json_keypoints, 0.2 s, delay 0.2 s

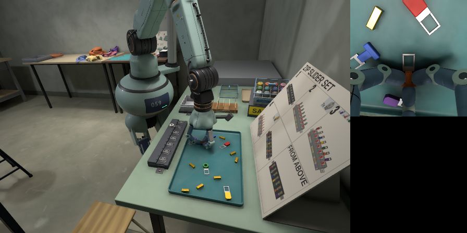R 458 -31 4, 0 0 -100, 34 -94 1, 11, tips 0 -13 133, 11 7 133, -12 7 133. Base. Camera 878 -403 433, -75 46 -48, 56 82 -8
{"arm": {"points": [457.8, -30.5, 123.7, 453.2, -16.6, 3.6, 463.5, -45.4, 3.8], "thumb": [0.0, -13.2, 132.8], "index": [11.3, 6.6, 133.0], "middle": [-11.8, 7.0, 133.0]}, "base": [0.0, 0.0, 0.000]}

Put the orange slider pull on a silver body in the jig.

{"arm": {"points": [457.7, -31.6, 131.9, 454.7, -22.7, 11.8, 461.5, -41.5, 11.9], "thumb": [0.0, -12.2, 130.7], "index": [8.4, 4.7, 129.9], "middle": [-8.8, 5.1, 129.8]}, "base": [-0.1, 0.1, 0.000]}
